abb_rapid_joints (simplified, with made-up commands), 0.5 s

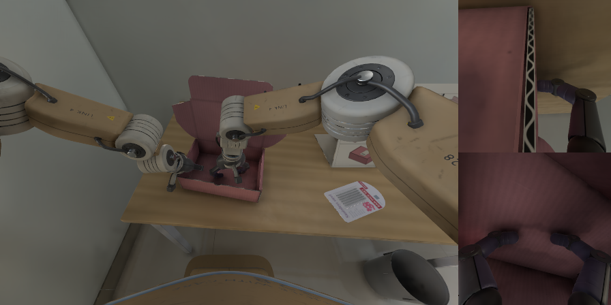R joints 101 -14 -120 70 -58 11 75, 424 1 0, 13 5 -99, -23 97 2, 43, tips 0 -30 128, 0 30 129. L joints 103 18 -125 111 -49 -32 76, 457 147 9, 52 -11 -85, 20 98 0, 5, tips 0 9 128, 0 -12 128. Torso joints 438. Base. Head 0 49. Camera 101 1 504, 66 0 -76, 0 -100 0
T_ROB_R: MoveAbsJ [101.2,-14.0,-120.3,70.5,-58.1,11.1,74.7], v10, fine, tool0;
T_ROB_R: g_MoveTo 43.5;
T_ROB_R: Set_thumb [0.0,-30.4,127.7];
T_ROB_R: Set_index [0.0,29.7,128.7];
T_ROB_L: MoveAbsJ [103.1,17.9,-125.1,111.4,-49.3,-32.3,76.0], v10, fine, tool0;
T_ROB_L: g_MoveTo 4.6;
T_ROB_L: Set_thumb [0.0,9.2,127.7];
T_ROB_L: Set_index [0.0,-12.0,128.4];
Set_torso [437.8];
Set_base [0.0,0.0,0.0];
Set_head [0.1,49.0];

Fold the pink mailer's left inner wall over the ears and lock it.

T_ROB_R: MoveAbsJ [99.9,-14.0,-121.0,69.9,-57.2,10.7,74.3], v20, fine, tool0;
T_ROB_R: g_MoveTo 42.9;
T_ROB_R: Set_thumb [0.0,-30.3,133.3];
T_ROB_R: Set_index [0.0,28.7,131.7];
T_ROB_L: MoveAbsJ [101.2,17.3,-125.9,110.0,-48.0,-33.7,74.8], v20, fine, tool0;
T_ROB_L: g_MoveTo 0.0;
T_ROB_L: Set_thumb [0.0,4.6,126.7];
T_ROB_L: Set_index [0.0,-5.7,126.4];
Set_torso [436.0];
Set_base [0.0,0.1,0.0];
